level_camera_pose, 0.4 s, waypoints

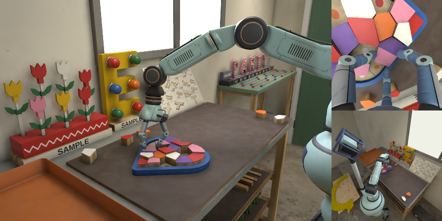R -67 414 881, -11 98 -19, -99 -11 -1, 50, tips 0 -33 146, 29 17 147, -29 17 147. Base. Camera 481, 0 31 95, 100 2 0
R483604470489598481401489499050t500500500i500500500m500500500 B500500500

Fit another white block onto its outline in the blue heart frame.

R483598470489598482401489499050t500499500i501500500m499500500
